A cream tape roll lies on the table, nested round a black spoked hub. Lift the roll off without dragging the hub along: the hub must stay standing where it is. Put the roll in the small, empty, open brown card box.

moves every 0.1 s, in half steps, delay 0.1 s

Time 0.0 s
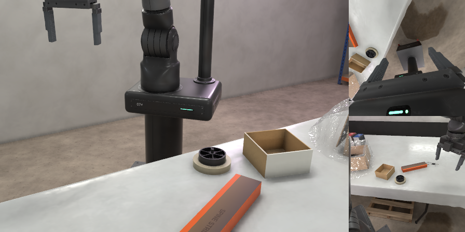C522 R441547485500600500403500525110e476470577

hold
R509502500500502500500
R525504500500504500500
R552510499500506500500
R579518498500506500500
R598524496500508500500
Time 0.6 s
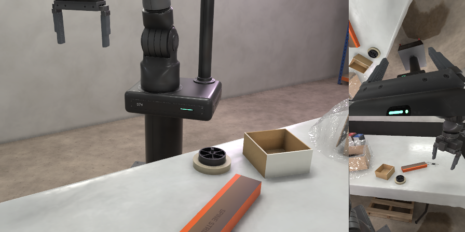C522 R448548485500600500404500528110e478470578

R605528496500510500500
R610532496500510500500
R610536496500510500500
R610540496500510500500
R605542496499510498500
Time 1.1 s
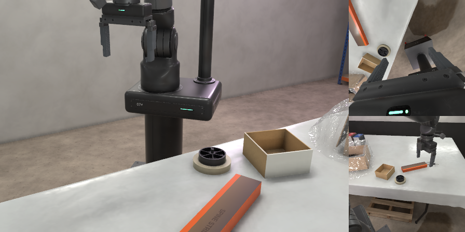C522 R476557484499600500407499537110e483469579

R604546497499510498500
R601552497500510500500
R601560497500510500500
R597564497500512500500
R588570497499510498500
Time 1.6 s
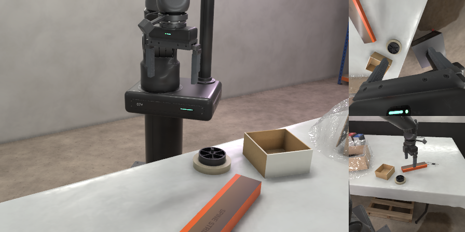C522 R503571483499600500411500545110e489470574

R583578497499510498500
R574586498500510500500
R565592498500508500500
R552598499499506498500
R538602499499506498500
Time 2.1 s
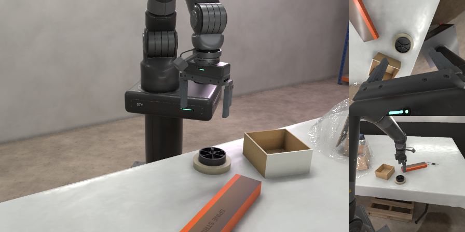C522 R522593482500600500415500553110e496476561

R525592500
R512570500
R504544500
R500522500
R500508500
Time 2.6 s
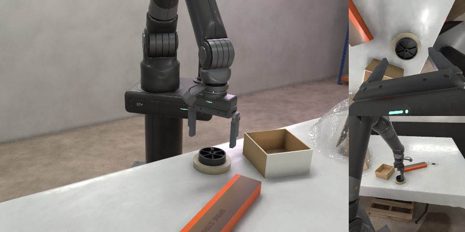C522 R527612482500600500416500555110e500483549

hold
hold
R500500500
R503510501
R504524503
R504544503
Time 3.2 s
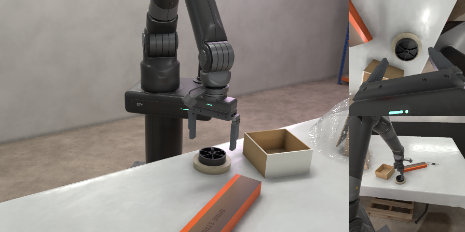C522 R527614482500600500416500555110e501484549

R503556501
R501554502
R500542500
R500532500
R500524500
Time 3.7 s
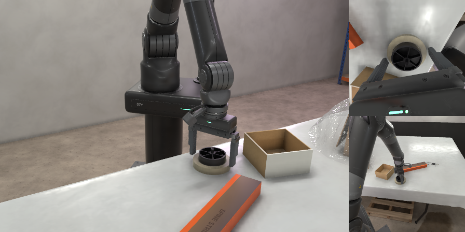C522 R528626482500600500416500555110e503490542

R500514500
R500504500
hold
hold
R500500500500500500493
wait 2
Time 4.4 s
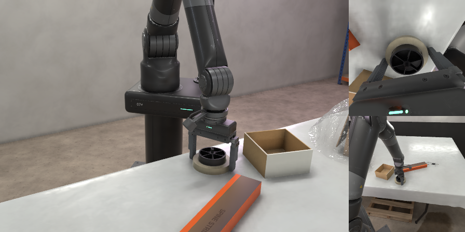C522 R528629482500600500416500555110e504491540

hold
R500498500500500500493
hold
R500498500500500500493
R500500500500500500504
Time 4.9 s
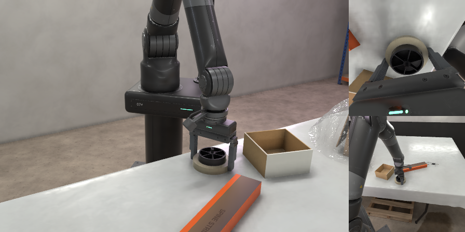C522 R528628482500600500416500555102e504491540

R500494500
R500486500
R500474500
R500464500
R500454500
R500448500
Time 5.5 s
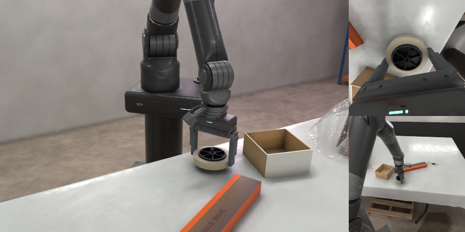C522 R528624482500600500416500555103e503489542

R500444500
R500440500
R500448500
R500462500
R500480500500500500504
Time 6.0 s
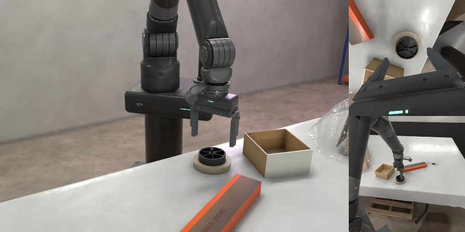C522 R528610482500600500416500555100e501483551

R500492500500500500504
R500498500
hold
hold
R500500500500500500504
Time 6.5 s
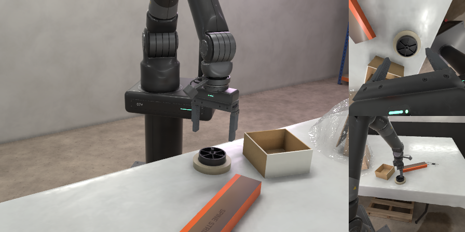C522 R528607482500600500416500555092e500482552

R500500500500500500520
hold
hold
hold
hold
hold
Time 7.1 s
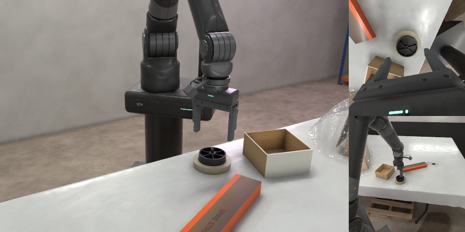C522 R528607482500600500416500555094e500482552

hold
hold
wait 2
R500508500
R500522500
R500542500
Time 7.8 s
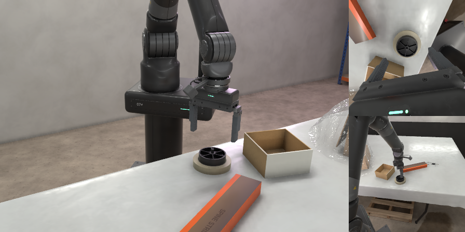C522 R528607482500600500416500555110e501482552

R501556502
R501562502
R498560501
R498550501
R500538500
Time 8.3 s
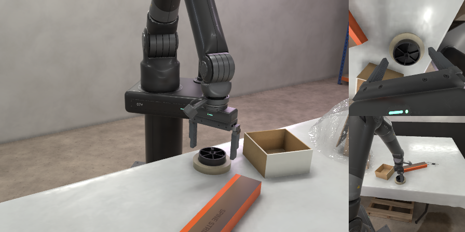C522 R528621482500600500416500555110e503488544

R500528500
R500522500
R500512500
hold
hold
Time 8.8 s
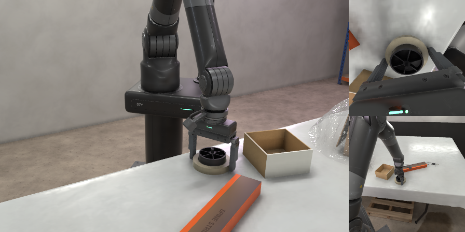C522 R528629482500600500416500555110e504491540

R500498500500500500493
hold
hold
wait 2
R498500501500500500493
hold
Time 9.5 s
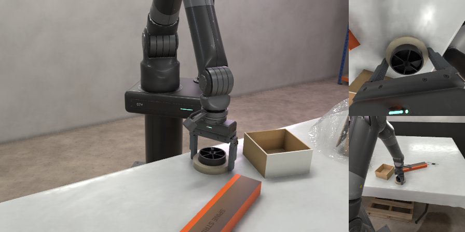C522 R528629482500600500416500555103e504491540

R500500500500500500493
R500498500500500500504
R500492500
R500482500
R500468500
R500458500
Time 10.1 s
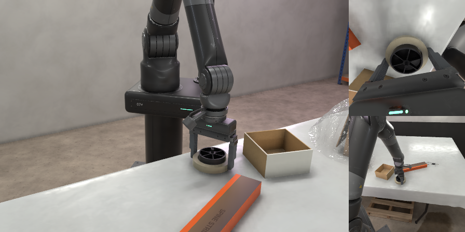C522 R528627482500600500416500555102e504490541

R500450500
R502446499
R500442500
R500442500
R500452500
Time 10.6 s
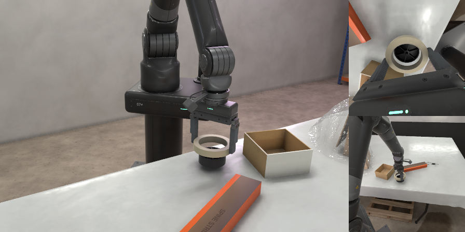C522 R528614482500600500416500555102e502484548

R500470500
R500486500
hold
hold
R514492501
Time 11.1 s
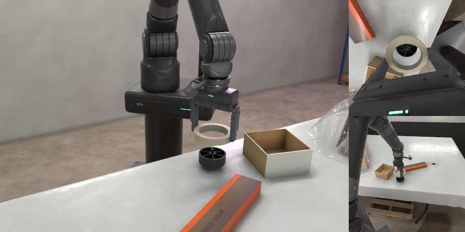C522 R528607482500600500416500555102e501482552

R533486502
R565482505
R592482509
R613486510
R616496511
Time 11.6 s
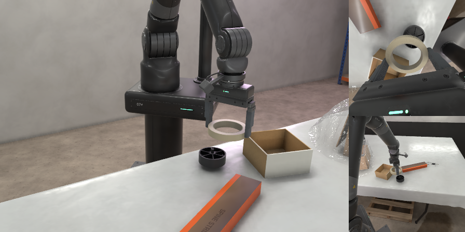C522 R537604483500600500416500555102e506482553

R616506511
R609512511
R584518508
R557522505
R529516502
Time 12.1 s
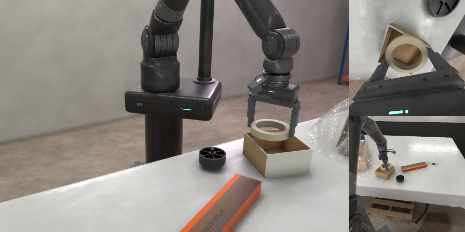C522 R568606486500600500416500555102e519488550

R513510502
hold
hold
hold
hold
R500508500
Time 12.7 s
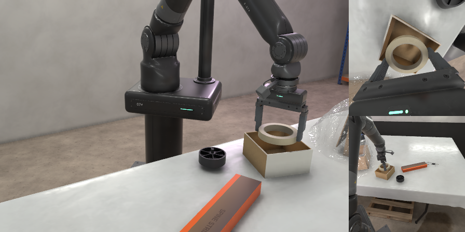C522 R572608486500600500416500555102e522489549

R500518500
R498536501
R498550501
R500560500
R501560502
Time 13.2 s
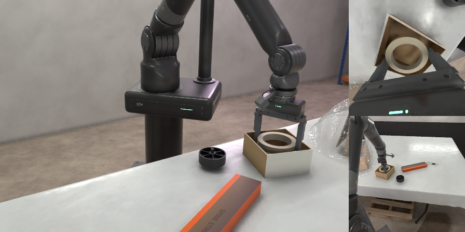C522 R572617486500600500416500555102e523492546

R498548501
R498534501
R500520500
R500516500
R500508500
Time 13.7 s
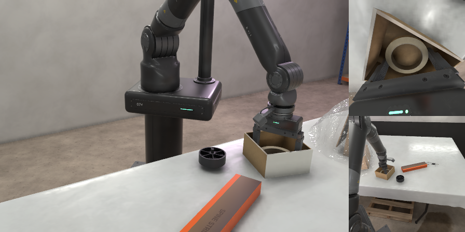C522 R572627486500600500416500555102e527498542

hold
hold
R501500502500500500510
hold
hold
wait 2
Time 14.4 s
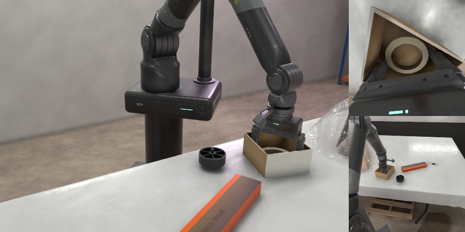C522 R572628486500600500416500555110e527498542

R499500498
R499494498
R500482500
R501462502
R500438500e478472522
R499416498e472464527
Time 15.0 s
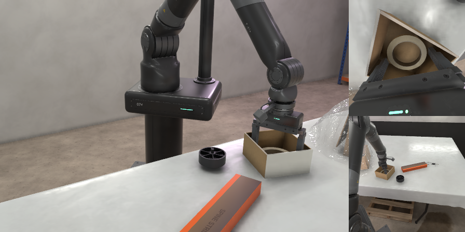C522 R572622486500600500416500555110e526496543

R499400498
R503400501
R502408499
R500426500
R498450501
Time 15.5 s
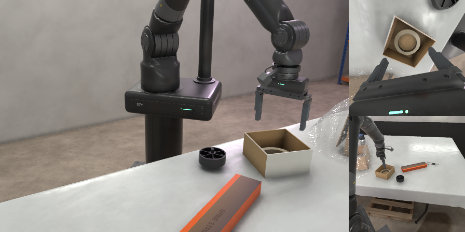C522 R572600486500600500416501555110e519486552

R500474500
R502488499
R500496500
hold
hold
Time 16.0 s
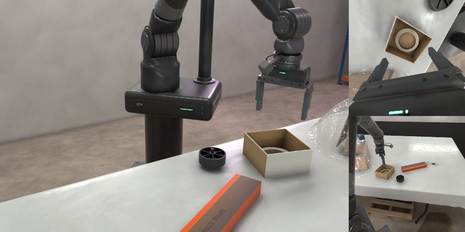C522 R572593486500600500416500555110e518484555

hold
hold
hold
hold
hold
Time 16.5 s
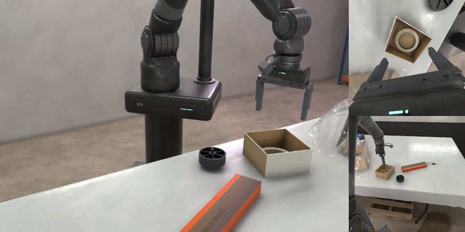C522 R572593486500600500416500555110e518484555

hold
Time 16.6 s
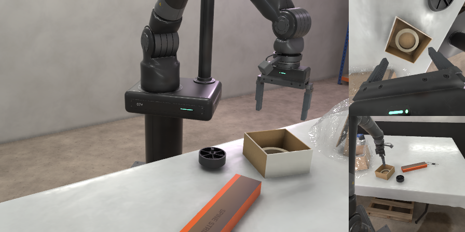C522 R572593486500600500416500555110e518484555

hold
hold
hold
hold
hold
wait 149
done
